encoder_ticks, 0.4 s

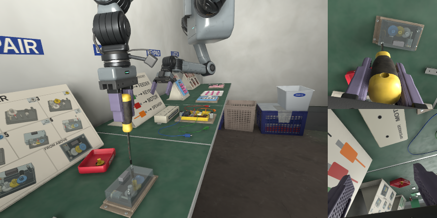R joints -24 4 -33 128 -18 -70 -7, 291 49 160, 35 51 -79, -82 58 0, 94. L joints -52 108 21 87 -58 13 76, 399 597 197, 0 0 -100, 44 90 0, 36. Torso joints 512. Base. Camera 309 1042 320, -3 -97 -25, -100 5 -7
1772,2093,1673,3507,1846,1252,1964,94,1455,3275,2285,3034,1389,2191,2907,36,512,0,0,2048

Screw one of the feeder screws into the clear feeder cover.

1770,2093,1675,3509,1843,1252,1964,94,1441,3292,2261,3031,1428,2203,2785,0,512,0,0,2048
